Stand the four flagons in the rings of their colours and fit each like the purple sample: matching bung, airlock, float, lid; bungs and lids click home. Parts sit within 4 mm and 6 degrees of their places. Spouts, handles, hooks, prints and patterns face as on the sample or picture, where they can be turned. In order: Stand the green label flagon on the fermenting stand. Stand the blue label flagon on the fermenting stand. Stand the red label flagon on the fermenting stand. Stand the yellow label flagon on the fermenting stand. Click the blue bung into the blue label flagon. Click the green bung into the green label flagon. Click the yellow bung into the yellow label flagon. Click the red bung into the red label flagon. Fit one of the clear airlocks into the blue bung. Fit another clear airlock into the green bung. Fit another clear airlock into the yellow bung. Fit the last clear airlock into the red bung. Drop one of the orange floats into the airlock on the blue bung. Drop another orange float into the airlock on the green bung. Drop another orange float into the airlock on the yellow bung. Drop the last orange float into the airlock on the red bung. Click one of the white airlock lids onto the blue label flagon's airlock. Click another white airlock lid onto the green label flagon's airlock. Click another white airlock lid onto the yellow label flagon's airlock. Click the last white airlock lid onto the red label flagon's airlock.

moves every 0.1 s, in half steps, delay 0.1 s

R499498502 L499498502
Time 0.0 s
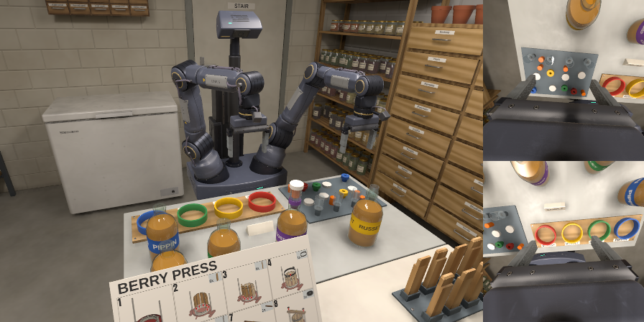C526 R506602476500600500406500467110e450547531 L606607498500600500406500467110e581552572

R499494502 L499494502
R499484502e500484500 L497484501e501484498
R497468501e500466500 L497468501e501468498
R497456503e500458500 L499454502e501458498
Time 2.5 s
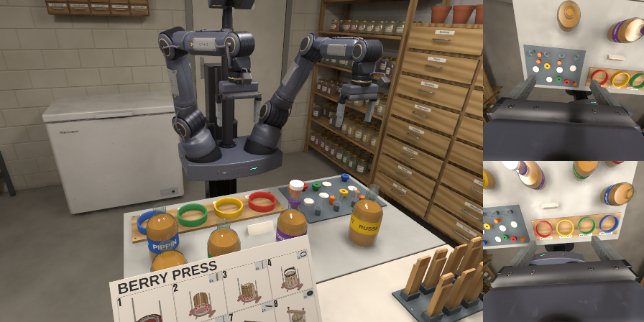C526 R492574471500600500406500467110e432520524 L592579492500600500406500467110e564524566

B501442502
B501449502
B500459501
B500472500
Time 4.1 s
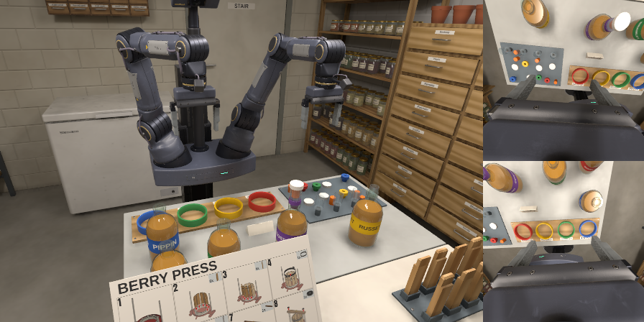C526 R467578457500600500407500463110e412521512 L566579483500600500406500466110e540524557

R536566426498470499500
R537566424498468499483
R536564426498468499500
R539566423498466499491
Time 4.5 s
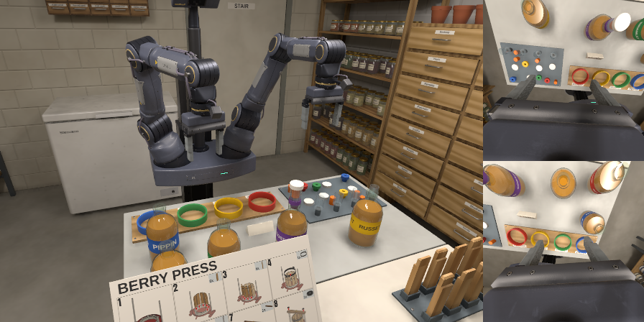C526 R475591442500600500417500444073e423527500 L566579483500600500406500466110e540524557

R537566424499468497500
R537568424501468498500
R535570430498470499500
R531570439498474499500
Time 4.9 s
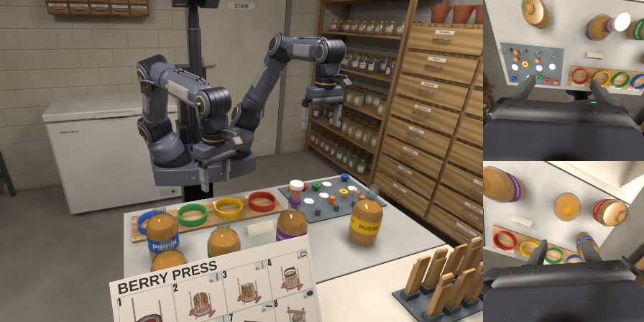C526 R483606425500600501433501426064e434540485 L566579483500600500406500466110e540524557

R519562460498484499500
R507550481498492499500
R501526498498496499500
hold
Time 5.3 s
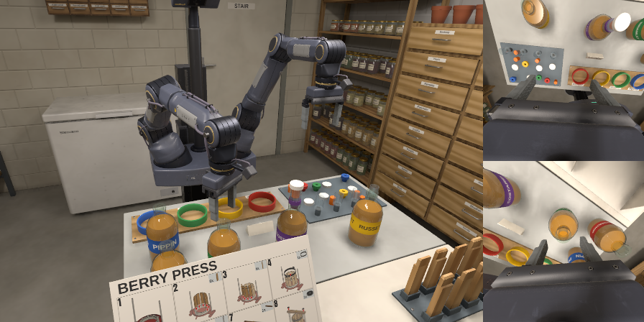C526 R488620415500600500444500417064e440552477 L566579483500600500406500466110e540524558

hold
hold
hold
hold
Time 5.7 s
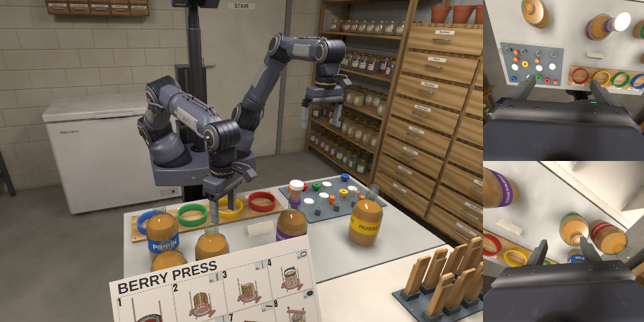C526 R488621415500600500444500417064e440552477 L566579483500600500406500466110e540524558

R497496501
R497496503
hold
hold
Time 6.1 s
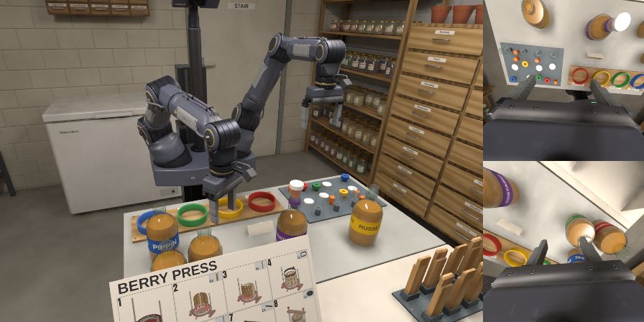C526 R488620416500600500444500417064e440552478 L566579483500600500406500466110e540524557

hold
R481500493500502500500
R464502482500504500500
R445508471500506500500
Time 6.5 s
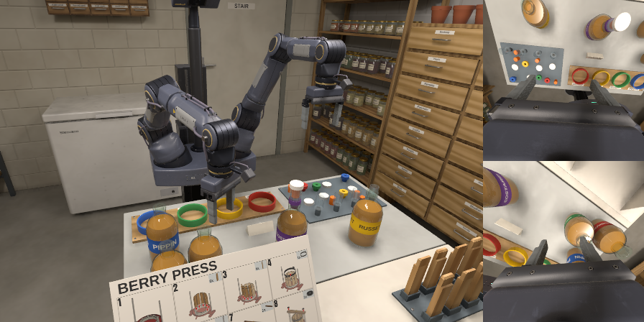C526 R484621414500600500443500418064e438552477 L566579483500600500406500466110e540524557

R440518467500506500500
R454534474500504500500
R478544490500504500500
R492542499500502500500
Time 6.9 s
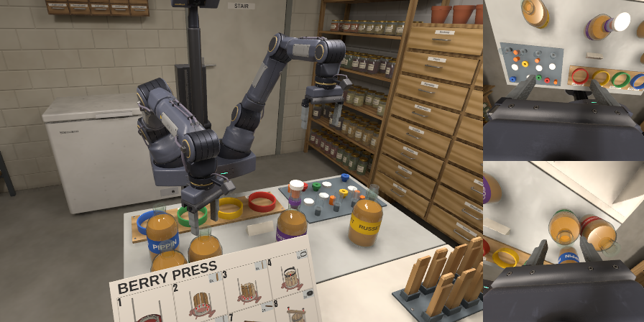C526 R476626408500600500440500420064e435553474 L566579483500600500406500466110e540524557

R496530500
R497514501
R499504502
hold
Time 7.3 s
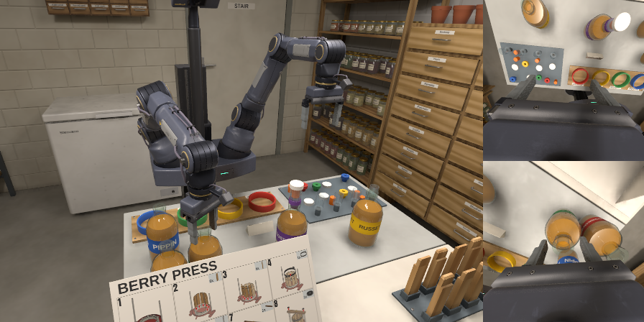C526 R475632408500600500439500420064e434555473 L566579483500600500406500466110e540524558

R499498502500500500460
R499498502500500500460
R499498502500500500460
hold
R497498501500500500460
R497498501500500500460
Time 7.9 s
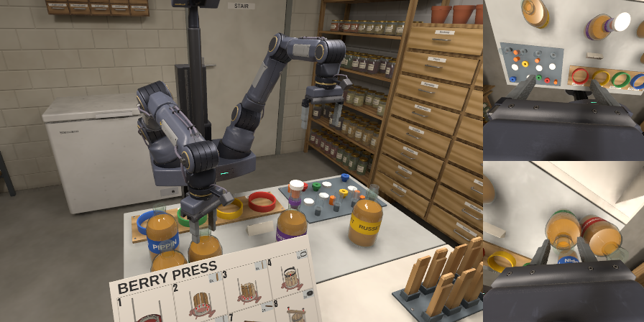C526 R475632408500600500439500420039e434555473 L566579483500600500406500466110e540524558

R497498501498500499490
R497498503498500499490
R497500501500500500490
hold
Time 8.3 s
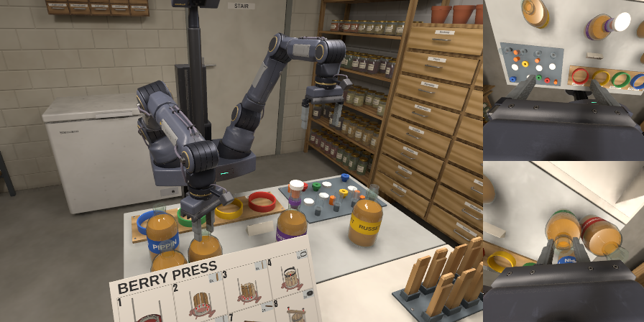C526 R475632408500600500439500420036e434555473 L566579483500600500406500466110e540524558

hold
hold
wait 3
R499484502
R499468504500502500500
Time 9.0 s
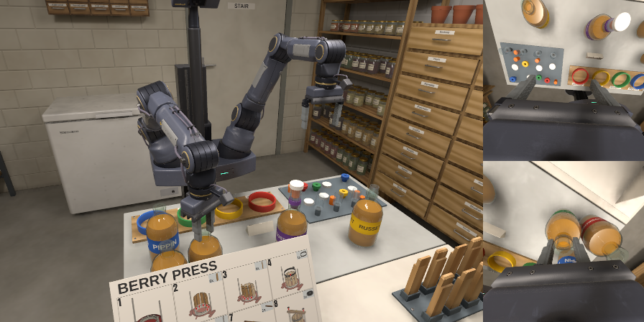C526 R475632408500600500439500420036e434555473 L566579483500600500406500466110e540524558

R497438514498508499500
R496418528496516499500
R492416561498522499500
R488440589501526498500
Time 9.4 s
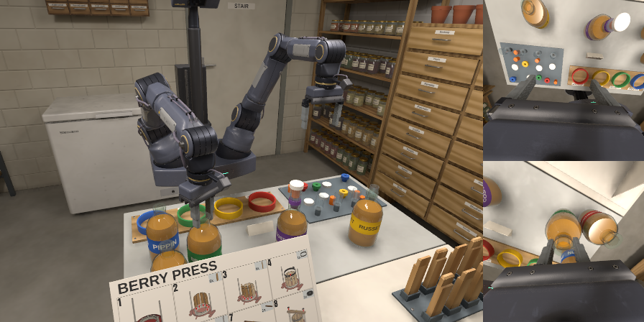C526 R474619415500600500431499427036e431545480 L566579483500600500406500466110e540524558

R485466605501530498500
R479484608502534501500
R477488609502534501500
R472490609500534500500
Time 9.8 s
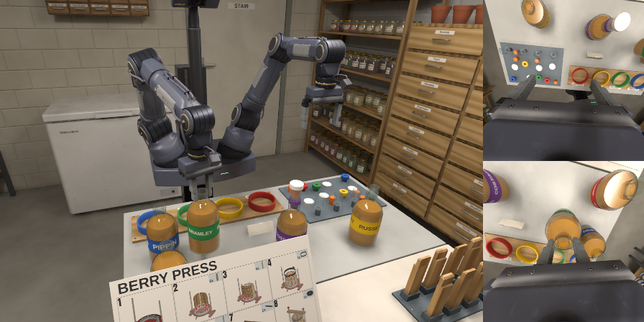C526 R471617434500600500417500444036e425534491 L566579483500600500406500466110e540524558

R469490606500534500500
R465492606502536501500
R464492604502534501500
R462492603500532500500
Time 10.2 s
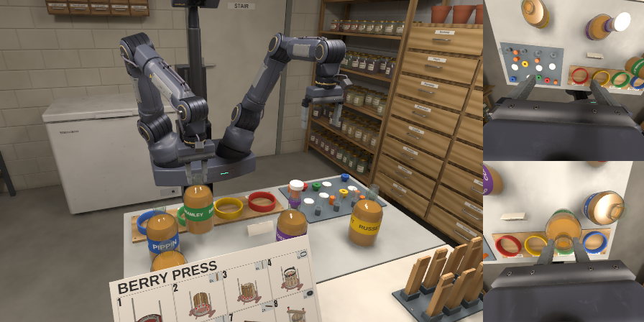C526 R465617457500600500406500467036e416524505 L566579483500600500406500466110e540524557

R461492601500530500500
R461492594502526501500
R468494576502520501500
R479492552500514500500
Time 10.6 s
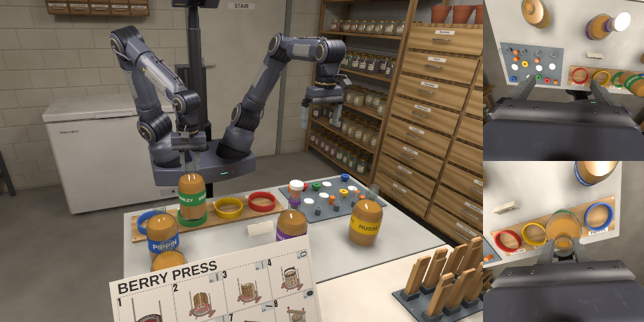C526 R456617478500600500401500487036e404519518 L566579483500600500406500466110e540524557

R490492528
hold
hold
hold
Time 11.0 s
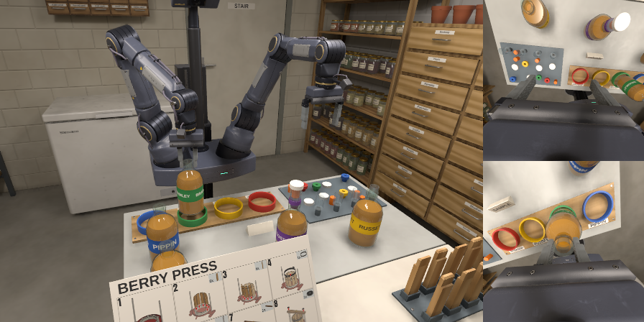C526 R455618483500600500400500492036e399519522 L566579483500600500406500466110e540524557

hold
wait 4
R500508504
R502526505
R500534504
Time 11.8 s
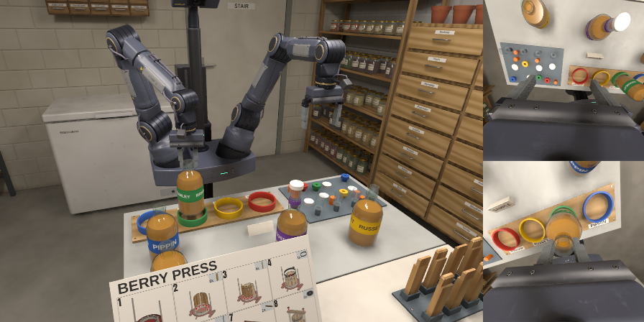C526 R455619483500600500400500491036e400519521 L566579483500600500406500466110e540524557

R499530502
R497524501
R499522502500500500524
R499508502
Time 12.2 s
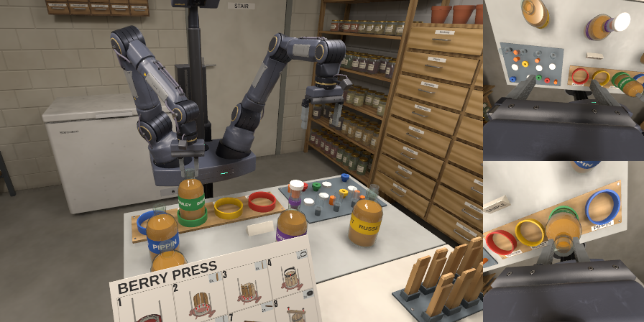C526 R455628483500600500400500491036e405519518 L566579483500600500406500466110e540524557

hold
hold
hold
R497500503
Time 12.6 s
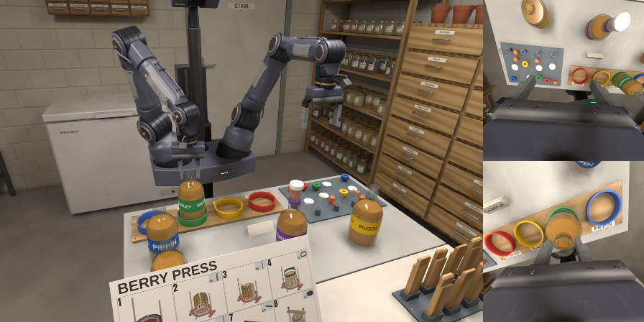C526 R455629483500600500400500492052e406519517 L566579483500600500406500466110e540524557

hold
hold
hold
R499474502
R498448495500498500500
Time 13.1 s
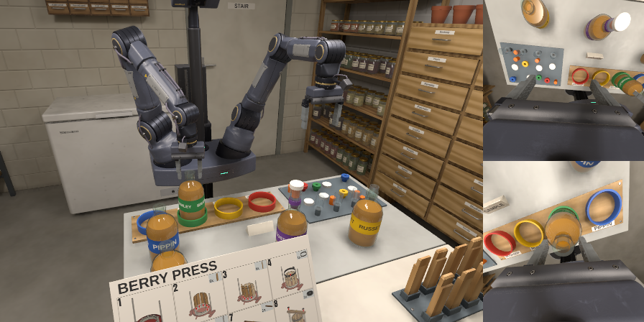C526 R455629483500600500400500492060e406519517 L566579483500600500406500466110e540524557

R487442465500486500500
R476448432500472500503
R472466415500464500500
R472482415500462500500
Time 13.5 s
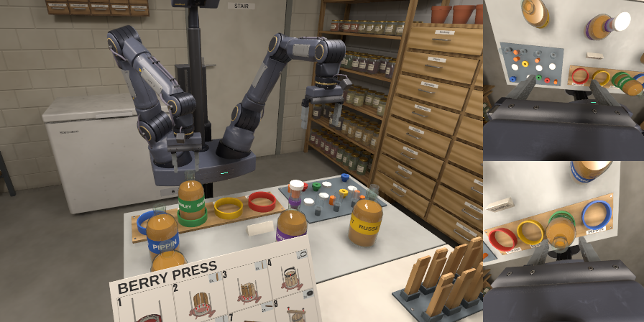C526 R452618475500600500402500481060e401519519 L566579483500600500406500466110e540524557

R470490414499460502500
R471492417499460502500
R473494417500460500500
R473496417498462499500
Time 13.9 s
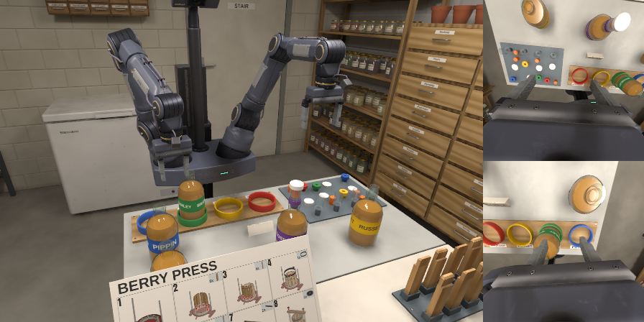C526 R446615454500600501413500450063e404522509 L566579483500600500406500466110e540524557

R470502414498462499500
R471508412498464499500
R479522437500476500500
R488530468499486502500
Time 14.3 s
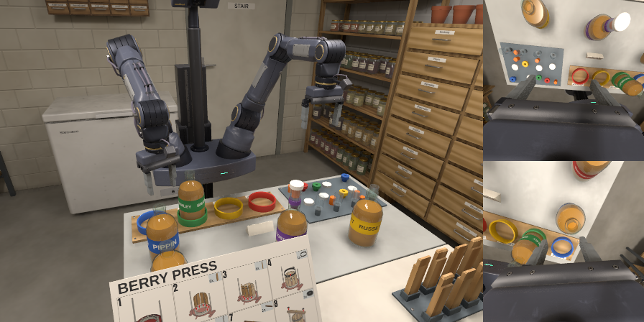C526 R440616436501600500429501430063e407527499 L566579483500600500406500466110e540524557

R495522490
R498508499498498499500
hold
hold
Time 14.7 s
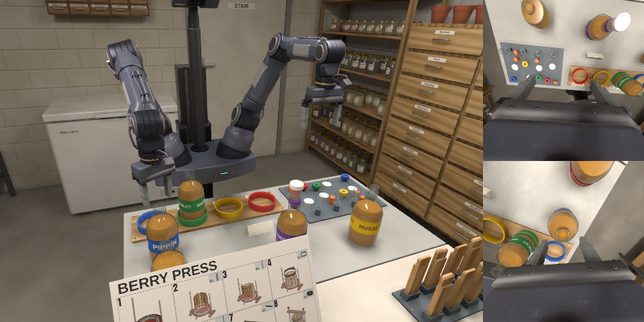C526 R439621433500600500432500427063e408528497 L566579483500600500406500466110e540524557

hold
hold
R501498503
hold
hold
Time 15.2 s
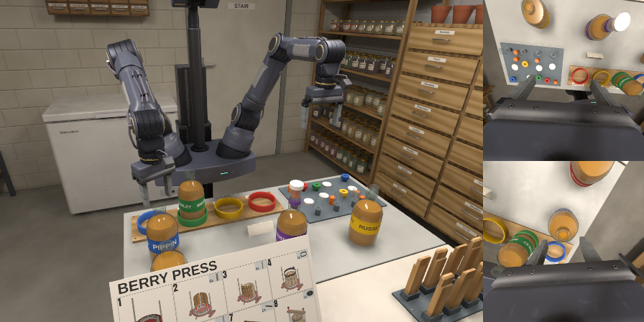C526 R439620433500600500432500427063e408528497 L566579483500600500406500466110e540524557

hold
R501514503
R501528503
R501538503
R501540503
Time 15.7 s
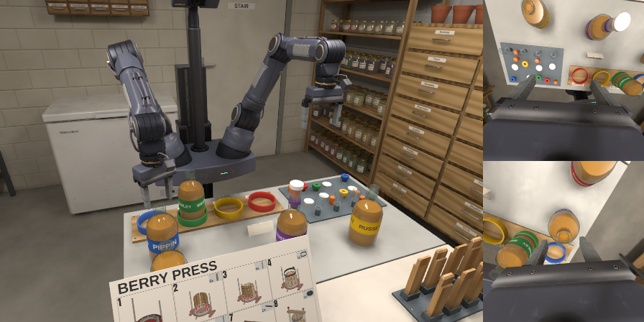C526 R440625434500600500432500427063e409529495 L566579483500600500406500466110e540524557

R499536502
R499524502
R499512502
hold
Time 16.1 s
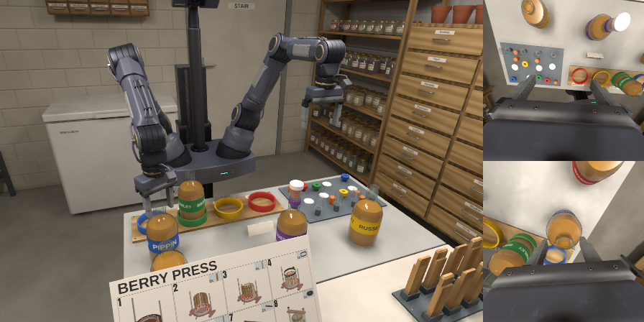C526 R440631434500600500432500427063e410531493 L566579483500600500406500466110e540524557

hold
R499498502500500500460
R499498502500500500460
R499498502500500500460
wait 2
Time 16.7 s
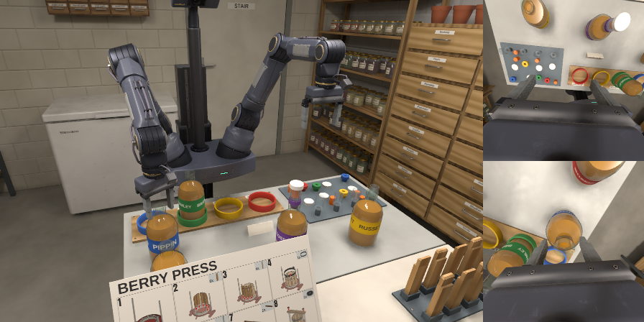C526 R440632434500600500432500427050e410531493 L566579483500600500406500466110e540524557

R499498502498500499460
R501498503500500500463
hold
hold
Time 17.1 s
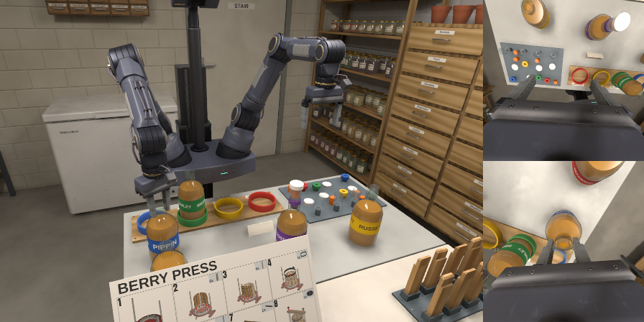C526 R440632433500600500432500427037e410531493 L566579483500600500406500466110e540524557

hold
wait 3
R501484503
R499468504500502500500
R497444509498514499500
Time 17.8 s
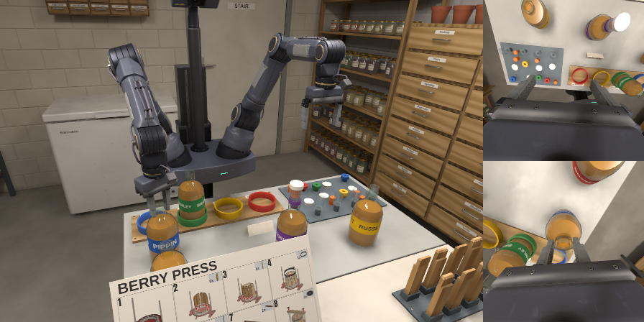C526 R440631434500600501432501427037e410531493 L566579483500600500406500466110e540524557

R491432518496528499500
R484430530498536499500
R479446539500536500500
R477464545500536500500
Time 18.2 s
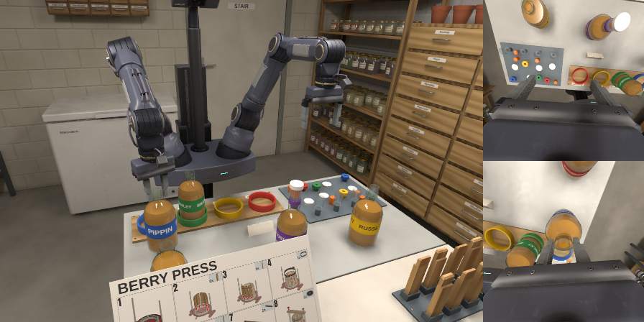C526 R437618439500600500416500445037e405525503 L566579483500600500406500466110e540524558

R476478547500536500500
R476484547500536500500
R476488547500536500500
R476492547500536500500
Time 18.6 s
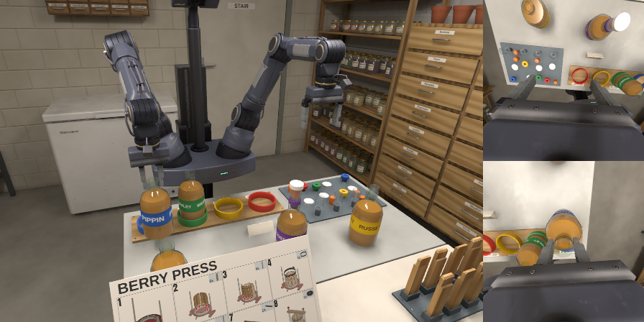C526 R432617449500600500405500470037e400522512 L566579483500600500406500466110e540524557

R476492547500538500500
R476492549500538500500
R475492550500536500500
R474492552500536500500
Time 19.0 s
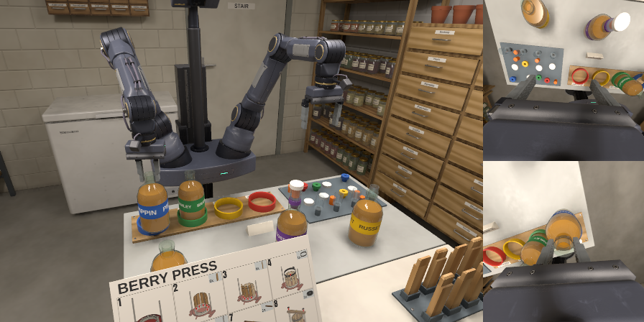C526 R427617458500600500400500495037e396520518 L566579483500600500406500466110e540524557

R474492554500536500500
R474492552501532498500
R477492545501524498500
R488492526500514500500
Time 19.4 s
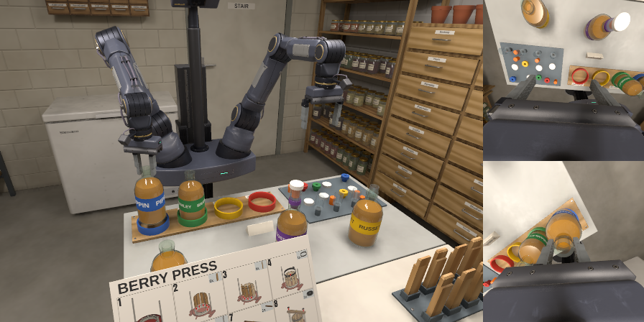C526 R421617470500600500402500521037e386520529 L565579483500600500406500466110e540524557

R497492509
hold
hold
hold
hold
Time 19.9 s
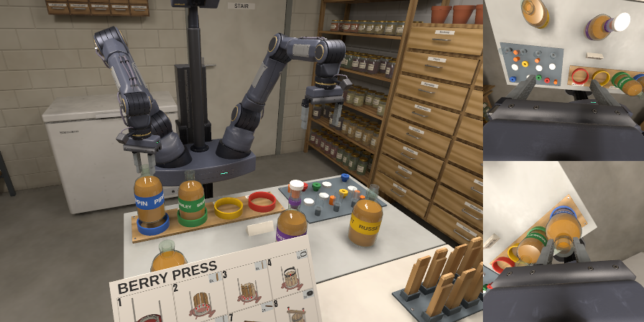C526 R420618471500600500403500523037e386521530 L566579483500600500406500466110e540524557

hold
R501508503
R501526503
R501534503
R501532503
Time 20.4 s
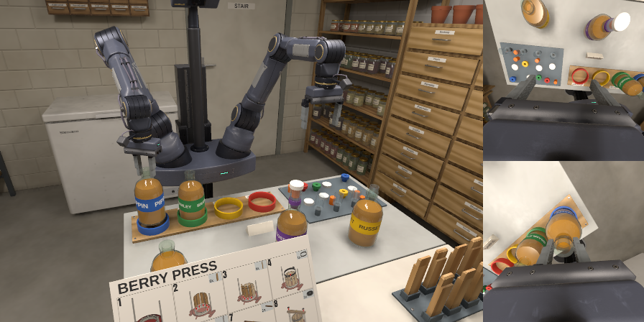C526 R421621471500600499403500523037e387520528 L566579483500600500406500466110e540524557

R500524504
R499520504500500500523
R499508502
hold
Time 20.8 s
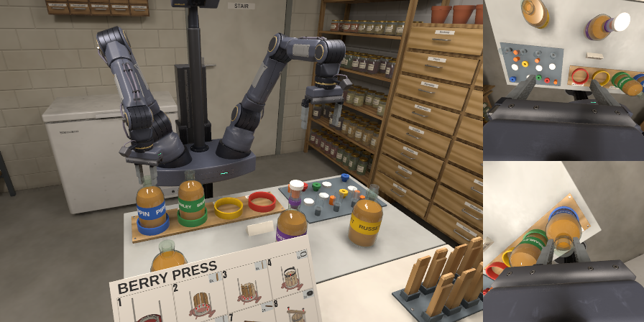C526 R421629471500600499403500523037e391520524 L566579483500600500406500466110e540524557

hold
hold
hold
hold
hold
